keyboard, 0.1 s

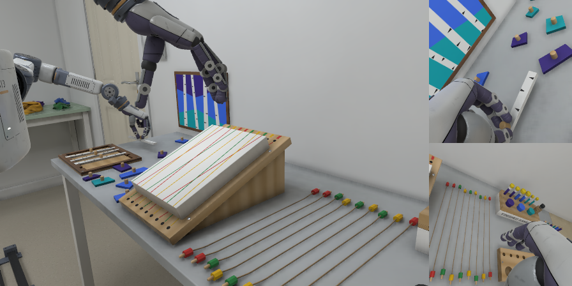R -56 66 511, 0 100 0, 97 0 24, 96, tips 15 -12 123, 21 106 124, 4 106 125, -13 107 122, -28 104 102. L -338 337 1405, 0 100 0, -99 0 -15, 5, tips 15 -37 125, 24 -56 125, 6 -58 126, -10 -40 64, -22 -39 58. Base. Camera 397, -1 27 96, 100 5 0

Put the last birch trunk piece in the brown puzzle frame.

L> r1 x5
